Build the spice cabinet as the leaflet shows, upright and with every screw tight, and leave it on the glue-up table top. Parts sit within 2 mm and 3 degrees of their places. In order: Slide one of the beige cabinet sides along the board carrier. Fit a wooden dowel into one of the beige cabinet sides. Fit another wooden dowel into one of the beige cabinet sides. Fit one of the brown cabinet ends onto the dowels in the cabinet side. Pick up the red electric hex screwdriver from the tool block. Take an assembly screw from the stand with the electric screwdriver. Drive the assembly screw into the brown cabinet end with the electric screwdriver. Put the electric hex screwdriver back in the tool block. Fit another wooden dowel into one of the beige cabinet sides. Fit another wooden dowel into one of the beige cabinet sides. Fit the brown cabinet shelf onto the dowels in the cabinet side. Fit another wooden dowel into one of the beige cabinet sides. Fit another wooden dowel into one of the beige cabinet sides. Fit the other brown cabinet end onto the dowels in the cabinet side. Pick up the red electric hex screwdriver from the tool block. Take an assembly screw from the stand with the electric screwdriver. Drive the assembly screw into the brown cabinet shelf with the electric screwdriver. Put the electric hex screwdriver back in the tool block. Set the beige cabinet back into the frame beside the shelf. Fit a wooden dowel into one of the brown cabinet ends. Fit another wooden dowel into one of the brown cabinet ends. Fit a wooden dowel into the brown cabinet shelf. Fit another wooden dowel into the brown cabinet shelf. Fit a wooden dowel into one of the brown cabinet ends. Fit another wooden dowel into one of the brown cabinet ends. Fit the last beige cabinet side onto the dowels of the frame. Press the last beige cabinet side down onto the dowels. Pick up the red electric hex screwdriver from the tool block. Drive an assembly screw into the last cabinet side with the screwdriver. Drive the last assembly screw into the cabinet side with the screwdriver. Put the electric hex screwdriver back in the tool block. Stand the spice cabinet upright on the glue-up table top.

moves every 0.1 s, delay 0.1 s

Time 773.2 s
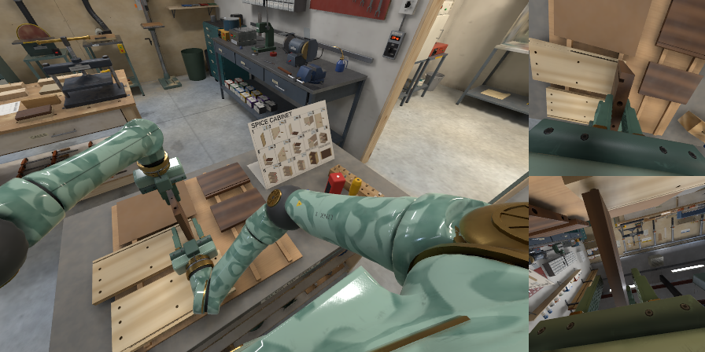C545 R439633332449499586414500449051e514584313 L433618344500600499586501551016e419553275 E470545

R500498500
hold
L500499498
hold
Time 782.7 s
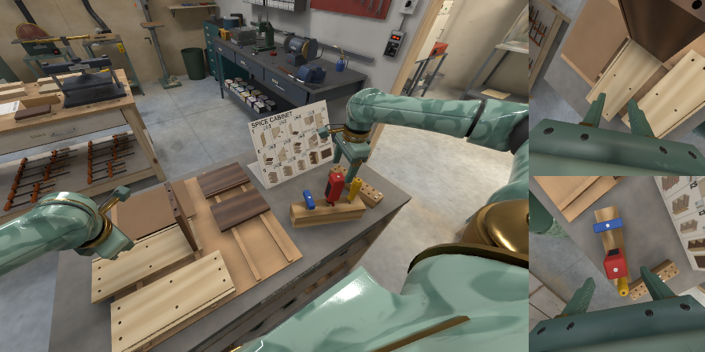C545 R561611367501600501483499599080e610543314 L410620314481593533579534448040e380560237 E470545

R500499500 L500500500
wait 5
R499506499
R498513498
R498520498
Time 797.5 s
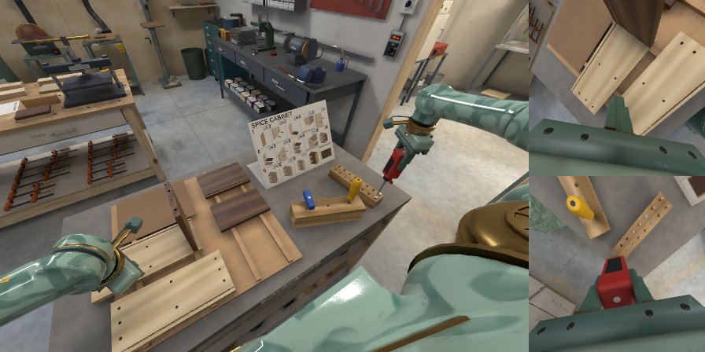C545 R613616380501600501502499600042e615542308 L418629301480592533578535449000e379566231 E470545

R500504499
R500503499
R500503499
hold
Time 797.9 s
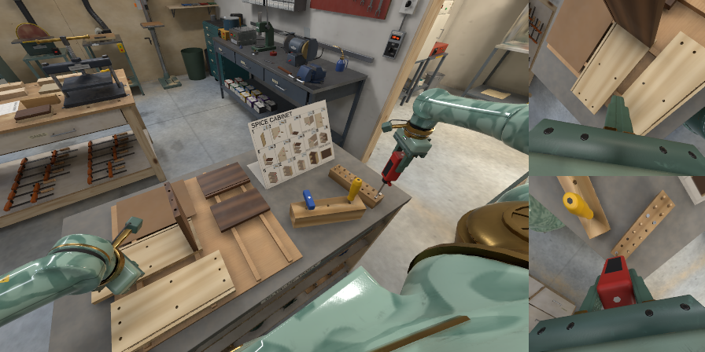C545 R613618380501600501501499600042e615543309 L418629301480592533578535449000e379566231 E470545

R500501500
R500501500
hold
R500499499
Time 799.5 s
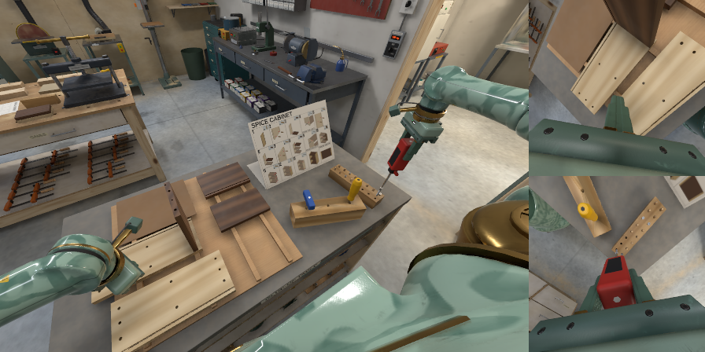C545 R613604380501600501502499600042e616540306 L418629301480592533578535449000e379566231 E470545

R500499499
hold
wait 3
L504501503505497500500
L508502507511492499500
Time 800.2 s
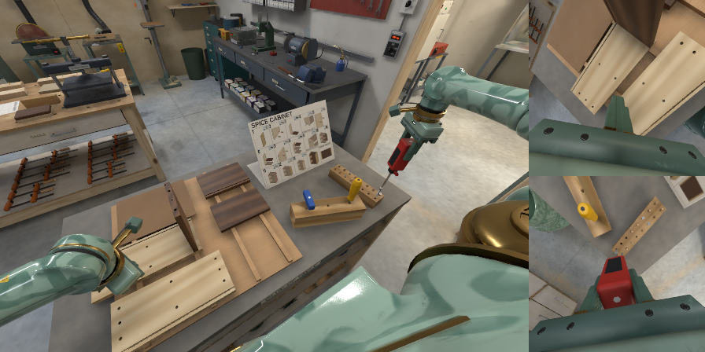C545 R613604380501600501502499600042e616540306 L418629301480592534578536449000e379566231 E470545

L513503511517488498500
L516504515522485498540
L519504516525483497540
L519503516525484496531
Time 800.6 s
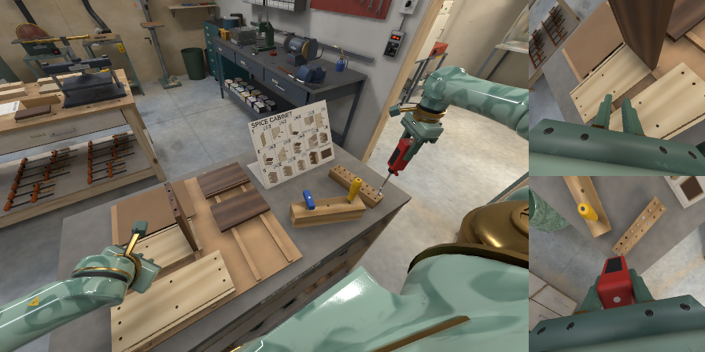C545 R613604380501600501502499600042e616540306 L425631307473579555587544480040e385577231 E470545

L519503516525485496500
L518504516526485495500
L518503515527486494500e527530501
L519503514527487494500e529527502
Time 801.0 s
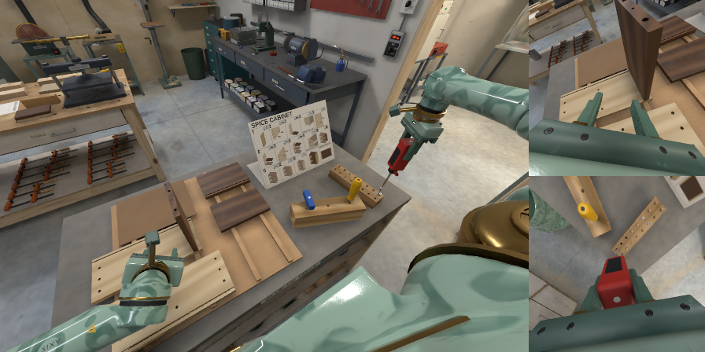C545 R613604380501600501502499600042e616540306 L432633313465560572591540511050e392587231 E470545

L519503514527488494500e531526502
L519503514527489493500e533525502
L519502513528490493500e535523503
L518502512527491493500
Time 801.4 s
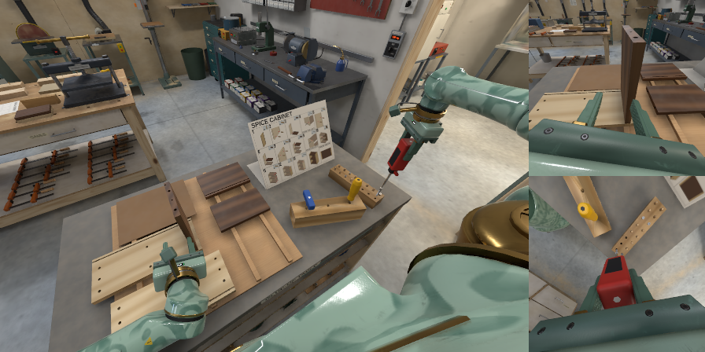C545 R613604380501600501502499600042e616540306 L441634320455529584589518542050e409601232 E470545

L515502510523493494500
L510501507516496496500
L505501503509498498500
hold
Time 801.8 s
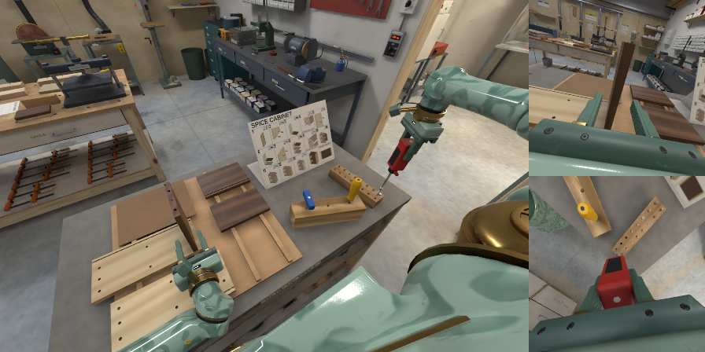C545 R613604380501600501502499600042e616540306 L446635323450510586586501550050e420605233 E470545

hold
hold
hold
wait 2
L496501503
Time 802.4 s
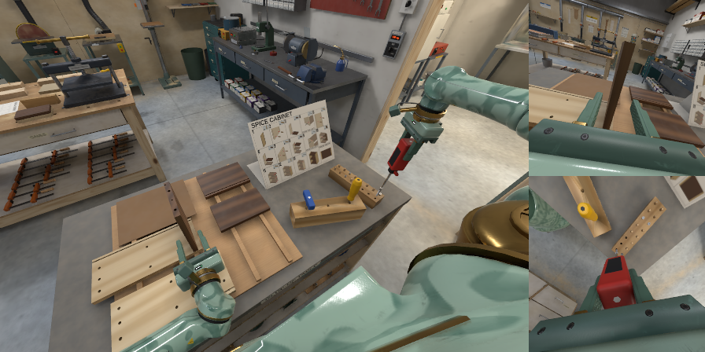C545 R613604380501600501502499600042e616540306 L446635323450510586586501550050e420606234 E470545

L493503507499500501500
L490504513
L488504517499501501500
L486503520e497491515
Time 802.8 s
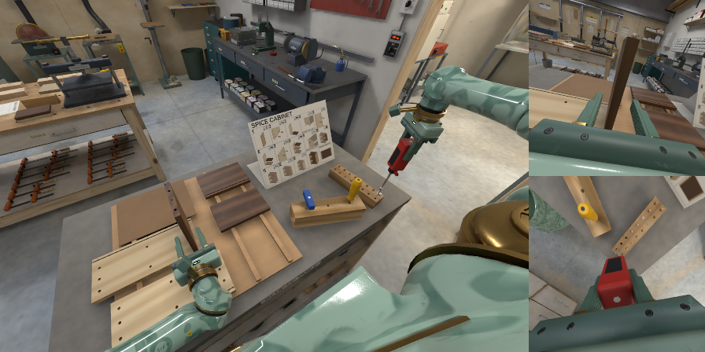C545 R613604380501600501502499600042e616540306 L442636329450510586587502550050e419604236 E470545

L486503521e499490516
L487503522e501491515
L488503521e503493514
L490502517e502494511
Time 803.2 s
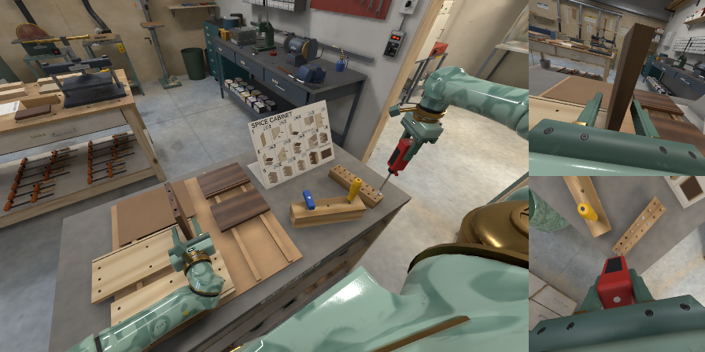C545 R613604380501600501502499600042e616540306 L436638338450510586587503550050e420600243 E470545

L493501512
L496500506
hold
hold
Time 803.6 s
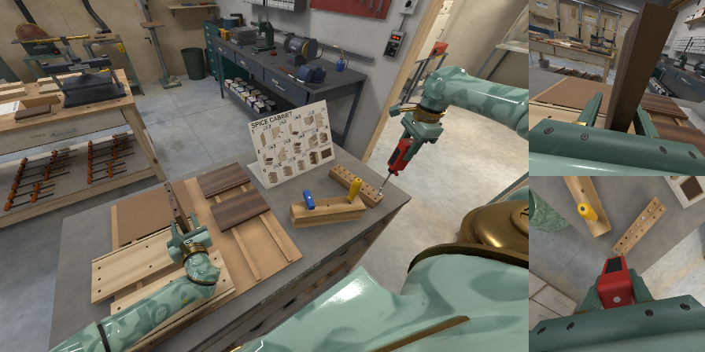C545 R613604380501600501502499600042e616540306 L434638342450511586587502550050e421599245 E470545

L500499499500500500460
L500499499500500500460
L500500499500500500465
hold
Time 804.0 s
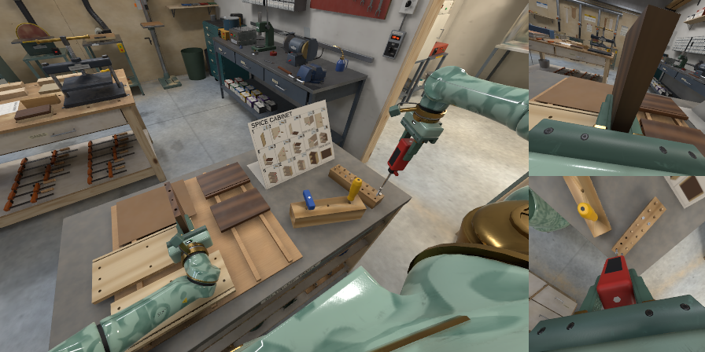C545 R613604380501600501502499600042e616540306 L434638342450511586587502550016e420599245 E470545

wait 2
L500494499
L500488499499500502500
L500482499495500509500
L500480499491501519500
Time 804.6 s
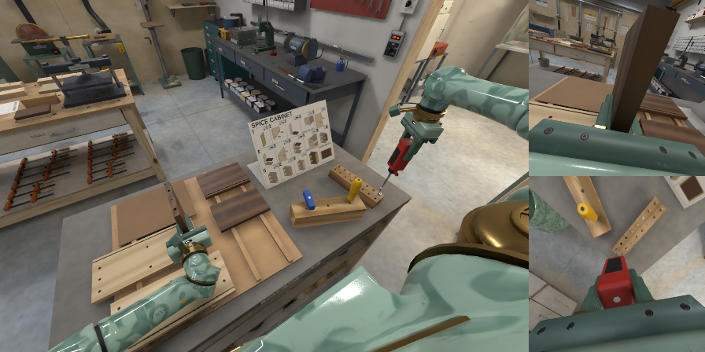C545 R613604379501600501502499600042e616540306 L434636341450512586586503550016e419598244 E470545

L500482498488501525500e495492508
L499488498488501526500e498492509
L500493498487501526500e500494508
L499496498487500526500e502495508
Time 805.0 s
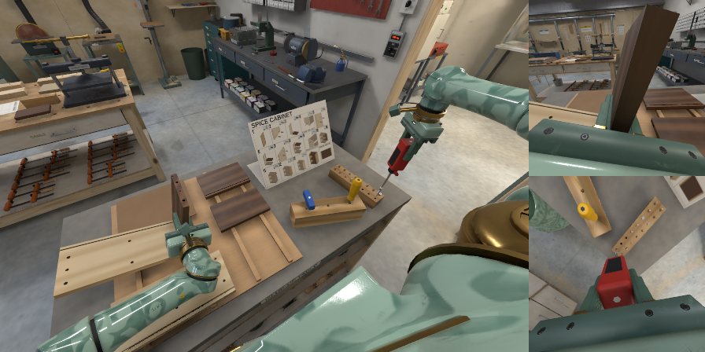C545 R613604380501600501502499600042e616540306 L434631341447510584580540546016e418596247 E470545

L500498498487500525500
L501499498486501526500
L500500498486501526500
L500500497486500526500
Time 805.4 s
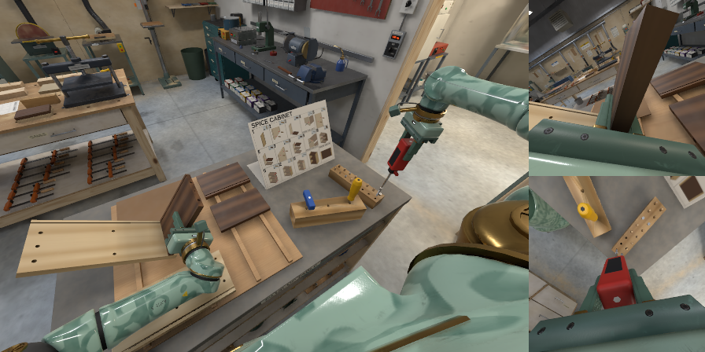C545 R613604379501600501502499600042e616540306 L434631340444507583559573534016e419594250 E470545

L501500498487500525500e505496508
L501500498487500526500
L500500498486500526500
L500500497486500526500
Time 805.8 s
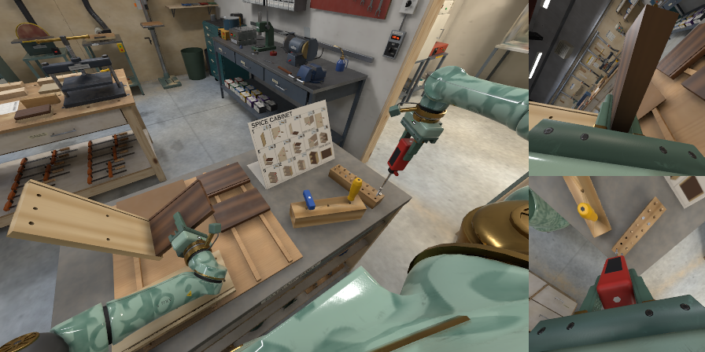C545 R613604379501600501502499600042e616540306 L434631340442502582529594517016e421593252 E470545

L500500497487500526500e504495507
L500500498486500526500
L501500498486500525500
L501500498487500524500
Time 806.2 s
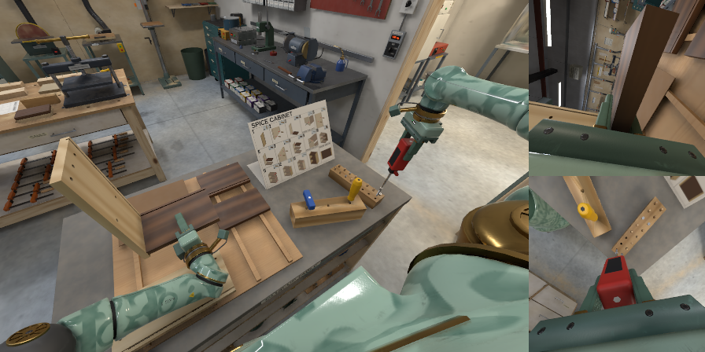C545 R613604379501600501502499600042e616540306 L435632339442498582493600497016e422591255 E470545

L500500498487500525500
L500500498487500525500
L501500497488500524500e504496506
L501501497488499523500
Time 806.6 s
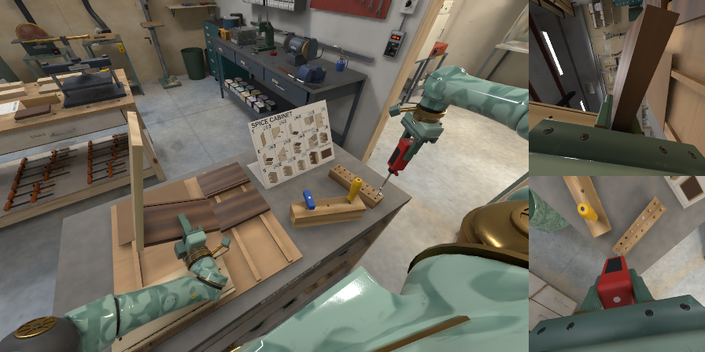C545 R613604379501600501502499600042e616540306 L435633339444494583458588478016e424590257 E470545

L501500498488500523500
L501500498488500523500
L501500498488500523500
L501500498488500523500
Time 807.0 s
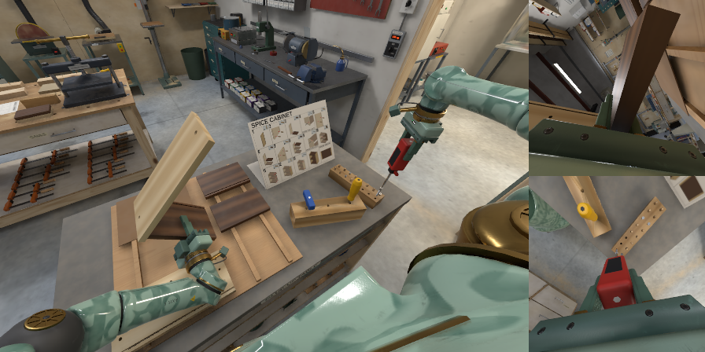C545 R613604379501600501502499600042e616540306 L435634338446491584434566464016e425589258 E470545

L501500498488500523500
L501500498489500523500e500501498
L501500498489500522500
L500501497489500520500e497503496
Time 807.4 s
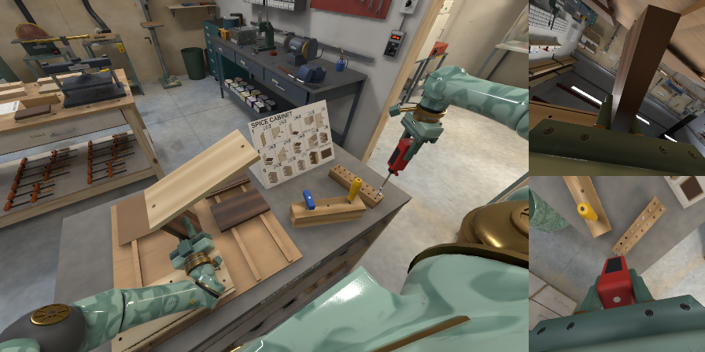C545 R613604379501600501502499600042e616540306 L436635338450489586416529454016e425588259 E470545

L500500498492500516500
L500500498495500511500
L501499499499500505500
L500498499502500499500
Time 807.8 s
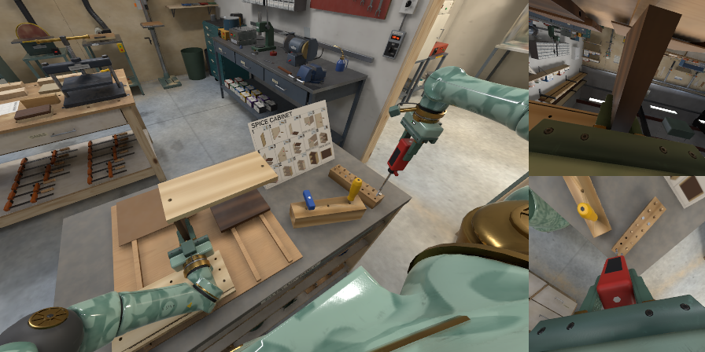C545 R613604380501600501502499600042e616540306 L436636337453489587412496452016e425589258 E470545

hold
hold
L500498499
hold
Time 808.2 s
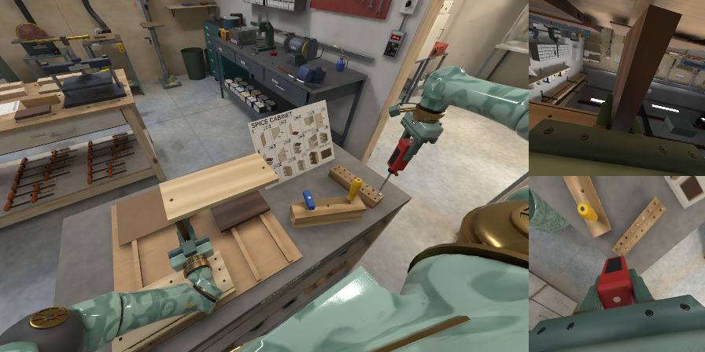C545 R613604380501600501502499600042e616540306 L436636337453489587412497452016e424589258 E470545

hold
L500497499502500498500
hold
hold
L500498499502500498500
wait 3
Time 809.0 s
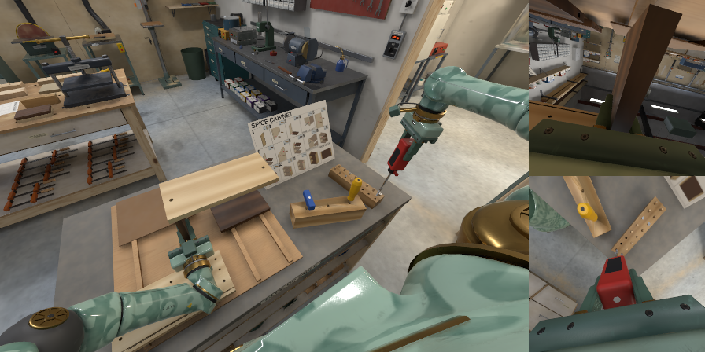C545 R613604380501600501502499600042e616540306 L436636337453489587412497452016e424589258 E470545

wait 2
L500499499
L500501499
L499503499502499498500
L498503500503499498500e504507495
L499503500
